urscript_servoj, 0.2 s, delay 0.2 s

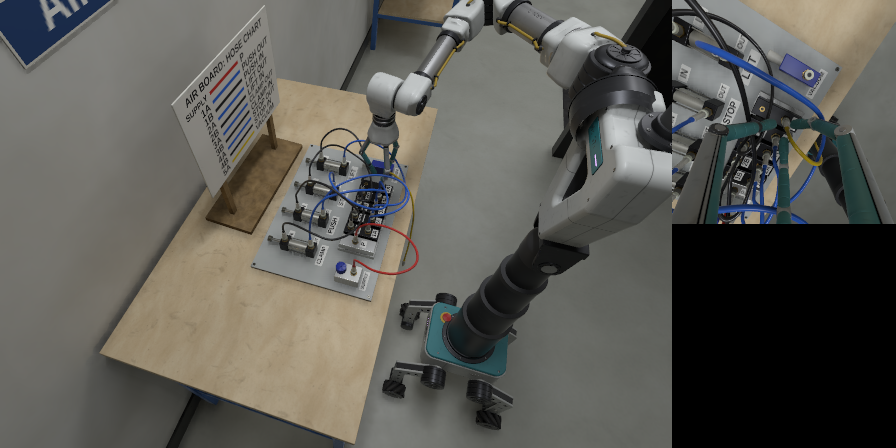R joints 89 55 -110 126 81 -75 -106, 442 -206 958, -6 0 -100, -100 3 6, 24, tips 0 -20 200, 15 9 200, -16 9 200. Torso joints 484. Base. Camera 333 582 1841, 17 -53 -83, -95 -30 -1
servoj([1.5562, 0.9532, -1.9129, 2.2009, 1.4067, -1.3122, -1.8449])
rq_move(220)
set_thumb([0.000, -0.020, 0.200])
set_index([0.015, 0.009, 0.200])
set_middle([-0.016, 0.009, 0.200])
set_torso([0.484])
set_base([0.000, 0.000, 0.0000])

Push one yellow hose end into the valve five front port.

servoj([1.7177, 0.8985, -1.7972, 2.1129, 1.6461, -1.4533, -1.9158])
rq_move(211)
set_thumb([0.000, -0.025, 0.200])
set_index([0.018, 0.011, 0.200])
set_middle([-0.018, 0.011, 0.200])
set_torso([0.486])
set_base([0.000, 0.000, -0.0001])
